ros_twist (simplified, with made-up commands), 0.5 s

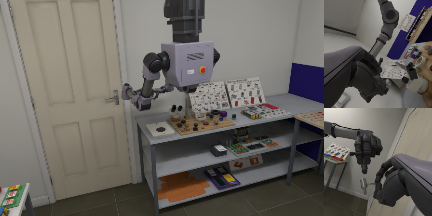R 567 13 1028, -11 68 -73, 25 73 64, 0, tips 15 41 108, 21 50 109, 5 45 63, -12 43 55, -28 40 51. L 520 33 1061, 23 -76 -61, 37 65 -67, 25, tips 15 -27 124, 22 -67 125, 5 -66 125, -11 -40 67, -27 -37 60. Base. Camera -1260 870 1639, 83 -44 -33, -48 -87 -5

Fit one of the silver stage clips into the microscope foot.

right_twist: {linear: {x: 0.000, y: 0.000, z: 0.000}, angular: {x: 0.00, y: 0.00, z: 0.00}}
right_gripper: {position: 0.000}
right_thumb: {thumb_x: 0.000, thumb_y: 0.000, thumb_z: 0.000}
right_index: {index_x: 0.000, index_y: 0.000, index_z: 0.000}
right_middle: {middle_x: 0.000, middle_y: 0.000, middle_z: 0.000}
right_ring: {ring_x: 0.000, ring_y: 0.000, ring_z: 0.000}
right_little: {little_x: 0.000, little_y: 0.000, little_z: 0.000}
left_twist: {linear: {x: 0.004, y: -0.038, z: -0.040}, angular: {x: -0.01, y: -0.28, z: 0.09}}
left_gripper: {position: 0.025}
left_thumb: {thumb_x: 0.000, thumb_y: 0.000, thumb_z: 0.000}
left_index: {index_x: 0.000, index_y: 0.000, index_z: 0.000}
left_middle: {middle_x: 0.000, middle_y: 0.000, middle_z: 0.000}
left_ring: {ring_x: 0.000, ring_y: 0.000, ring_z: 0.000}
left_little: {little_x: 0.000, little_y: 0.000, little_z: 0.000}
cmd_vel: {linear: {x: 0.000, y: 0.000}, angular: {z: 0.000}}
